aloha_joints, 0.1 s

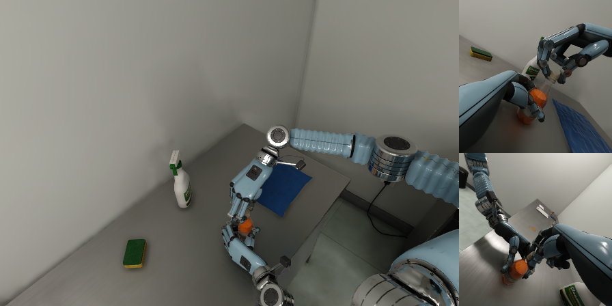R joints 94 -3 -70 37 128 -69 -75, 430 308 142, 0 1 -100, -53 85 1, 22, tips 16 70 126, 26 108 127, 7 109 127, -9 63 72, -20 60 63. L joints -28 27 0 125 -33 -19 133, 427 304 56, 71 -62 -34, -67 -74 -5, 48, tips 16 -58 128, 25 -122 127, 7 -122 127, -11 -121 122, -28 -120 106. Torso joints 371. Camera -20 458 873, 69 -16 -71, -26 -96 -3
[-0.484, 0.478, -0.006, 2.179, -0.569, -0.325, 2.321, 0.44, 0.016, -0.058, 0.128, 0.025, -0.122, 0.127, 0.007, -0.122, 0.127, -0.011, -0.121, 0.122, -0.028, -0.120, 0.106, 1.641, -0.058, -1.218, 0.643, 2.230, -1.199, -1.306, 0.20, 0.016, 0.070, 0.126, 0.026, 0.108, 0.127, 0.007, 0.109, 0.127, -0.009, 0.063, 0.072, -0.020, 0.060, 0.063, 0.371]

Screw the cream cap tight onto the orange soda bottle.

[-0.484, 0.479, -0.006, 2.179, -0.569, -0.325, 2.321, 0.30, 0.016, -0.061, 0.128, 0.024, -0.117, 0.127, 0.007, -0.121, 0.127, -0.011, -0.121, 0.122, -0.028, -0.121, 0.106, 1.644, -0.056, -1.220, 0.651, 2.225, -1.192, -1.295, 0.05, 0.016, 0.073, 0.127, 0.026, 0.107, 0.127, 0.007, 0.107, 0.127, -0.010, 0.063, 0.071, -0.020, 0.061, 0.063, 0.371]
